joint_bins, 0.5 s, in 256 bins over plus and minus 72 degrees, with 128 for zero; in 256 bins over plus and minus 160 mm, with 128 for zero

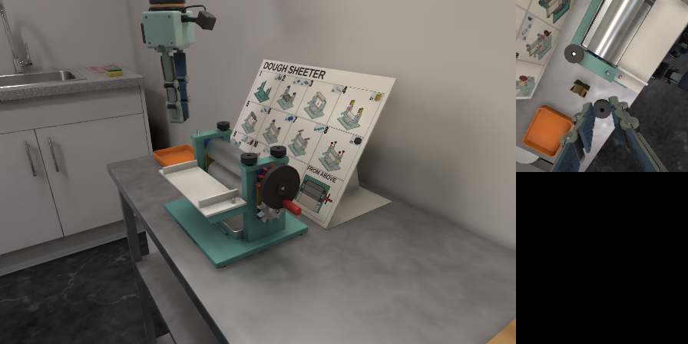R joints 5 42 59 99 -40 62 -69, 432 297 1001, 1 0 -100, -69 -72 -1, 24. Torso joints 387. Base. Camera 186 -389 1171, 49 78 -40, 84 -54 -2

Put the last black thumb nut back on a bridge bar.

146 135 145 131 116 136 47 0 128 128 128 128
